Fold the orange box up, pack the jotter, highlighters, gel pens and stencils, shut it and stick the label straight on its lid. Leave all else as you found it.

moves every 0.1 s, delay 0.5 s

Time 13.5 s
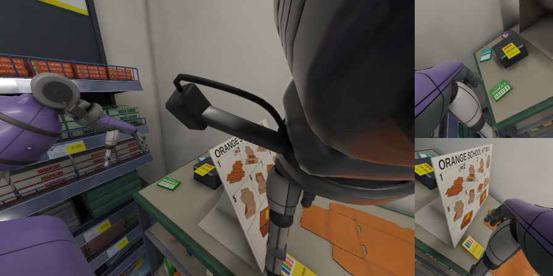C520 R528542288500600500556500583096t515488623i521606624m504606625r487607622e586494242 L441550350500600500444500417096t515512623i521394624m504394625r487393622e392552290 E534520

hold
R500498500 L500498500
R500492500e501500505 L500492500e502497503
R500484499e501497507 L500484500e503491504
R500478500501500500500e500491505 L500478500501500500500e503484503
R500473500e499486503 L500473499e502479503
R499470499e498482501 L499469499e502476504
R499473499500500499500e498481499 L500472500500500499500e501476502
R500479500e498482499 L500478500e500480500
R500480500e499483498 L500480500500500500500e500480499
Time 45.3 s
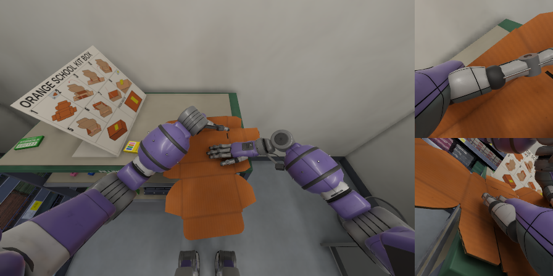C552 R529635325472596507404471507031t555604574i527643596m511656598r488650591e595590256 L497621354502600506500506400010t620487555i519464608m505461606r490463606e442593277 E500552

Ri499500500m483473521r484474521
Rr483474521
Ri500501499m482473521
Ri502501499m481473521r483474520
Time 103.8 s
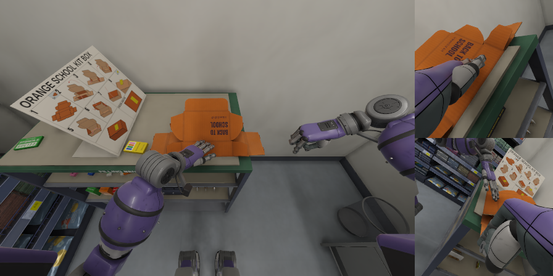C552 R581604319483598502402483508000t521544580i517548624m506544574r490540566e619565248 L493621313505599509445510417027t556396574i527357597m505353608r482357599e440607233 E500552

L449480477494519507500m501491491e440462506
L442482474493516509500e445457495
L440486475495512507500e453455482
L446478496498509502500e465463493
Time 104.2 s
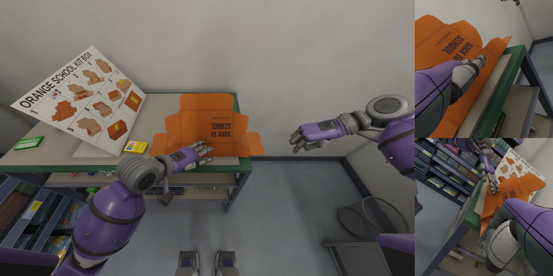C552 R581604319483598502402483508000t521544580i517548624m506544574r490540566e619565248 L489617308514598515431521430024t556396574i527357597m504358613r483355598e427603228 E500552

L454468518501507497500
L463465529502505495500
L472472525501503496500
L484483515501502498500
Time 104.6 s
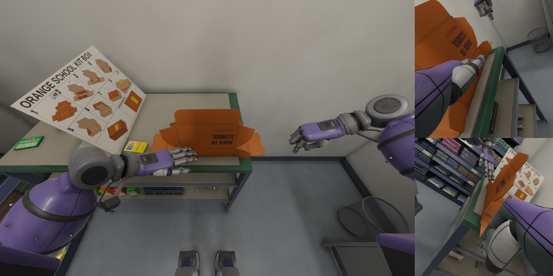C552 R581604319483598502402483508000t521544580i517548624m506544574r490540566e619565248 L466611298510599506413512452030t556396574i527357597m504347602r483355597e398584225 E500552

L494494505
hold
hold
hold
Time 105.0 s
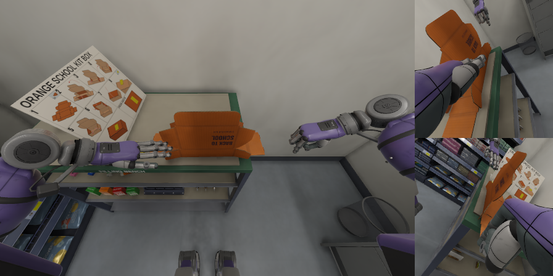C552 R581604319483598502402483508000t521544580i517548624m506544574r490540566e619565248 L450600302514599507410516460030t556396574i527357597m504347602r483355597e391576228 E500552

Lt502504503i496511511m500507507r500502502
Lt500515510i490539527m499545524r501525518
Lt493529513i491572530m500592509r503570520
Lt480540509i495581516m502598470r506597486
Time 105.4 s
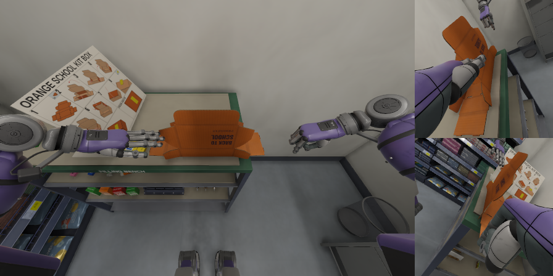C552 R581604319483598502402483508000t521544580i517548624m506544574r490540566e619565248 L446595306516598507409518462030t556396574i527357597m504347602r483355597e390574231 E500552

Lt468545497i499561502m502564449r506578453
Lt474534494i500530496r504537450
Lt486518496i500510497
Lt493506498
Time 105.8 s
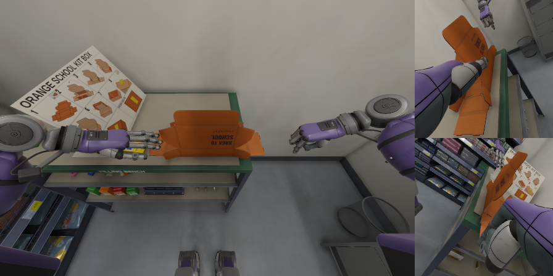C552 R581604319483598502402483508000t521544580i517548624m506544574r490540566e619565248 L446595306516598507409517461014t555405582i520379616m504372620r483369609e390574231 E500552

L500501505t498501499r500500497
L504504526499501501500t498501499i500499500
L508507550499502503500e509504555
L512508563499505504500i500498501e521509569
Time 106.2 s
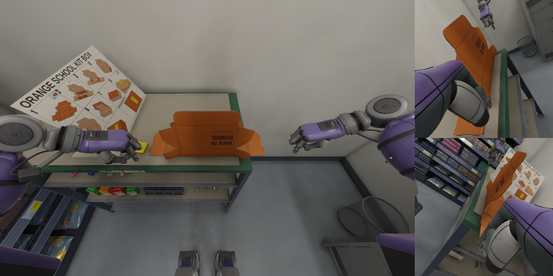C552 R581604319483598502402483508000t521544580i517548624m506544574r490540566e619565248 L446595306516598507409517461000t524454582i517450625m506456575r490460569e390574231 E500552

L516508565499508503500
L525509559500511500500
L534512549501513497500
L546515531502513492500
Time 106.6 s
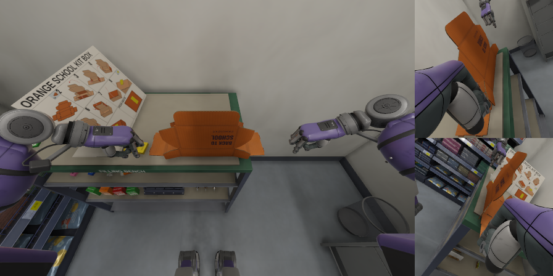C552 R581604319483598502402483508000t521544580i517548624m506544574r490540566e619565248 L447596313515599506409516462000t522456581i517453624m506456575r490460566e390574236 E500552

R497501498500500501500 L556518515503512488500
R477507491501500508500 L560521506503512485500
R456514484501500516500 L558524504503511484500
R444518480501500520500 L546529503502507485500
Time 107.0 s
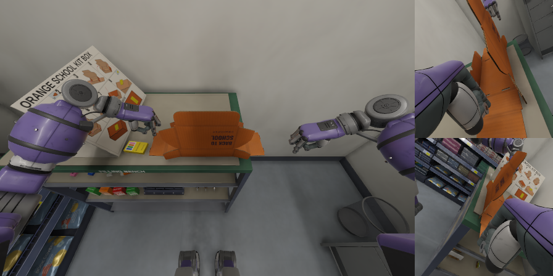C552 R581604319483599502402483508000t521544580i517548624m506544574r490540566e619565248 L455600338514599503404514474000t522456581i517452625m506456575r490460566e401577264 E500552

R443517481502500520500 L533533502501504488500
R446519483502500517500 L521531500501502491500
R450521487501500514500 L514525500501501493500
R460521493500500509500e481522496 L509518500501500495500
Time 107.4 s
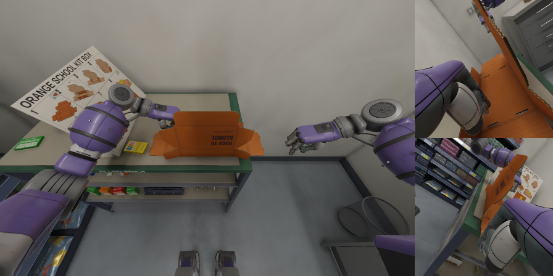C552 R575606317476597502403476508000t521544580i517548624m506544574r490540566e619566247 L478608345531595502405531492000t522456581i517452625m506456575r490460566e417583276 E500552

R471519500 L507513500500500497500
R483512508 L503509500500500499500
R493505516
R505499529499500499500 Li499498501
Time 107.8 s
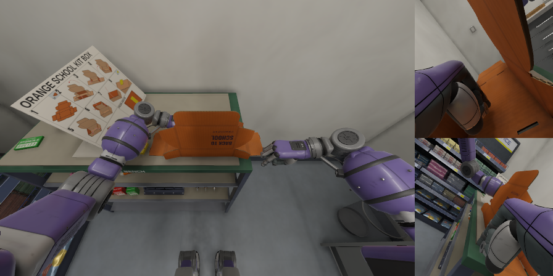C552 R549614310450587504414450507000t521544580i517548624m506544574r490540566e609582238 L492621345547588501412547498000t522456581i517452625m506456575r490460566e431589277 E500552

R514498540497501498500
R512497541495500496500
R503496537493500495500 L502509500
R489496535492500494500i500502501
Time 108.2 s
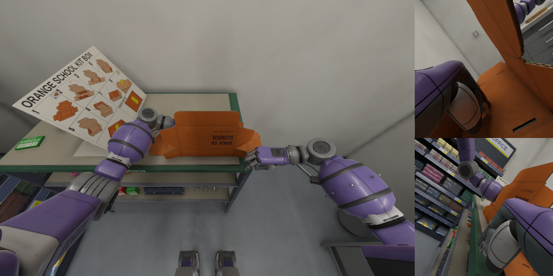C552 R540619312447585504416447507000t521544580i517548624m506544574r490540566e604587242 L494622346551586501414551499000t522456581i518454624m506456575r490460566e433590278 E500552

R478497534492500494500
R471498527493499495500i500501501
R469499519494498495500
R471500509494496496500 Li499497501
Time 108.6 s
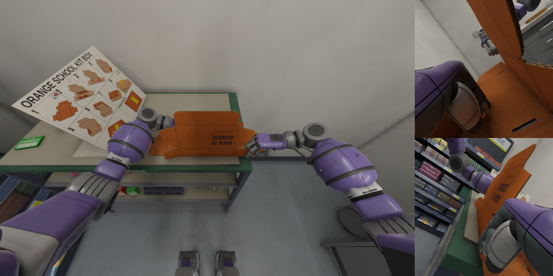C552 R544619326450587499414451510000t521544580i517548624m506544574r490540566e601586254 L494622346551586501414551499000t522456581i517454624m506456575r490460566e433590278 E500552

R473501502495495498500i500499500
R475504495496495499500
R477506490496495499500i499500500 Li499496501
R481508486496495499500i499503501 Li499495501
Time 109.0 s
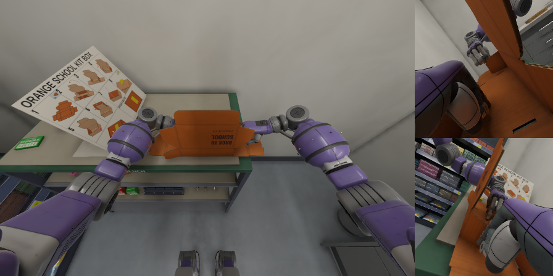C552 R535618337457589489410458514000t521544580i518547624m506544574r490540566e593584270 L494622346551586501414551499000t522456581i517454624m506456575r490460566e433590278 E500552

R485509484496495499500 Li499496501
R492507488
Ri499502501 Li499496502
R500501500
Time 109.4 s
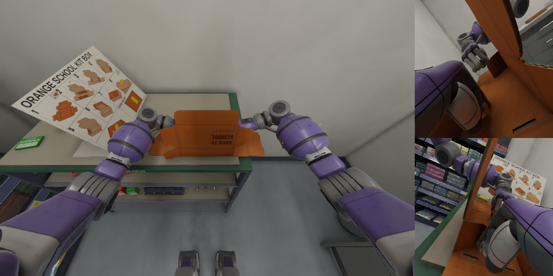C552 R524619336461590479408462511000t521544580i518545624m506544574r490540566e585584277 L494622346551586501414551499000t522456581i517454624m506456575r490460566e433590278 E500552

Li499497501
Li499497501
hold
R501497503 Li499498501
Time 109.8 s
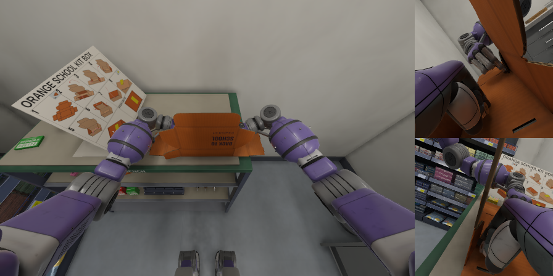C552 R519621331463589474407464507000t521544580i517548625m506544574r490540566e583586277 L494622346551586501414551499000t522456581i517453624m506456575r490460566e433590278 E500552

R503480511 Li499497501
R506462521e504482519 Li499495501
R514456528501505500500
R522464530501511500500i500501500 Li499494501
R531479533503519500500
